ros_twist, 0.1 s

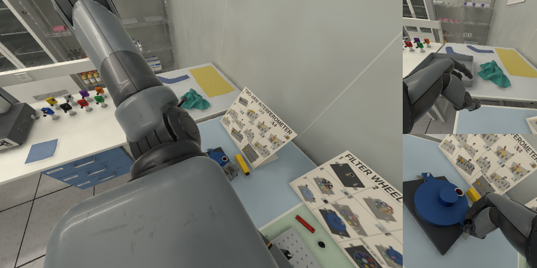R 307 254 58, -1 0 -100, 94 34 -1, 13, tips 16 32 123, 25 61 124, 6 60 124, -13 42 57. L 216 646 225, 61 22 -76, 34 -94 -1, 37, tips 17 -9 124, 27 -83 125, 6 -44 75, -13 -40 66. Base. Head 66 53. Camera 79 68 760, 25 55 -79, 91 -41 0

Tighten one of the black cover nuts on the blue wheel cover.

right_twist: {linear: {x: 0.000, y: 0.000, z: 0.000}, angular: {x: 0.00, y: 0.00, z: 0.00}}
right_gripper: {position: 0.000}
right_thumb: {thumb_x: 0.000, thumb_y: 0.000, thumb_z: 0.000}
right_index: {index_x: 0.000, index_y: 0.000, index_z: 0.000}
right_middle: {middle_x: 0.000, middle_y: 0.000, middle_z: 0.000}
right_ring: {ring_x: 0.000, ring_y: 0.000, ring_z: 0.000}
left_twist: {linear: {x: 0.000, y: 0.000, z: 0.000}, angular: {x: 0.00, y: 0.00, z: 0.00}}
left_gripper: {position: 0.038}
left_thumb: {thumb_x: 0.000, thumb_y: 0.000, thumb_z: 0.000}
left_index: {index_x: 0.000, index_y: 0.000, index_z: 0.000}
left_middle: {middle_x: 0.000, middle_y: 0.000, middle_z: 0.000}
left_ring: {ring_x: 0.000, ring_y: 0.000, ring_z: 0.000}
cmd_vel: {linear: {x: 0.000, y: 0.000}, angular: {z: 0.00}}
head: {pan: 0.00, tilt: 0.00}
